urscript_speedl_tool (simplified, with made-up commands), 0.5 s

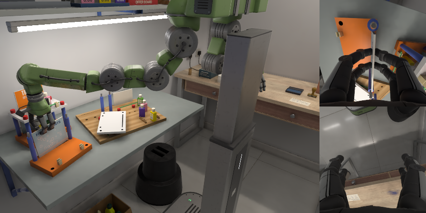R 642 550 1479, 0 100 0, -60 0 80, 126, tips 18 -74 147, 18 74 147, -18 74 147, -18 -74 147. L -486 538 857, 0 100 5, -88 -3 47, 0, tips 18 8 144, 18 -6 143, -18 -6 143, -18 7 144. Base. Camera 677, 1 44 90, 100 -2 0

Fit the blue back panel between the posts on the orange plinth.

right: speedl(in_tool([0.000, 0.000, 0.000, 0.00, 0.00, 0.00]), a=5)
right: rq_move(0)
right: set_thumb([0.000, 0.000, 0.000])
right: set_index([0.000, 0.000, 0.000])
right: set_middle([0.000, 0.000, 0.000])
right: set_ring([0.000, 0.000, 0.000])
left: speedl(in_tool([-0.004, -0.003, 0.015, -0.01, 0.04, 0.00]), a=5)
left: rq_move(255)
left: set_thumb([0.000, 0.000, 0.000])
left: set_index([0.000, 0.000, 0.000])
left: set_middle([0.000, 0.000, 0.000])
left: set_ring([0.000, 0.000, 0.000])
set_base([0.000, 0.000, 0.000])
